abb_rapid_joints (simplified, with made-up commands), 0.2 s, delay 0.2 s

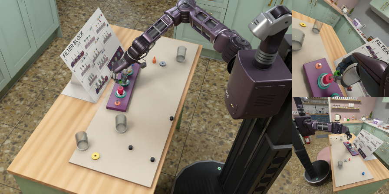R joints 103 67 -121 104 -116 41 -136, 509 -306 130, 0 0 -100, 99 13 0, 13, tips 14 26 104, 20 51 105, 5 51 105, -9 35 49, -18 34 45. Torso joints 684. Base. Camera 562 749 1168, -11 -67 -74, -99 13 4
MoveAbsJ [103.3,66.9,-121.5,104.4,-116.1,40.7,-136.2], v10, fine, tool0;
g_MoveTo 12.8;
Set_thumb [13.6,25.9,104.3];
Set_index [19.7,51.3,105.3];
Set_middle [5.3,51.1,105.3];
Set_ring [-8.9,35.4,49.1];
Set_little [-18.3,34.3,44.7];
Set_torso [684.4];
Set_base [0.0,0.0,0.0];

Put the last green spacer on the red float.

MoveAbsJ [99.1,65.9,-121.6,103.0,-120.3,37.6,-133.2], v100, fine, tool0;
g_MoveTo 0.0;
Set_thumb [13.8,32.4,102.5];
Set_index [19.5,47.9,104.4];
Set_middle [5.2,48.4,104.2];
Set_ring [-9.0,35.5,48.9];
Set_little [-18.0,34.3,44.6];
Set_base [0.1,-0.1,0.0];
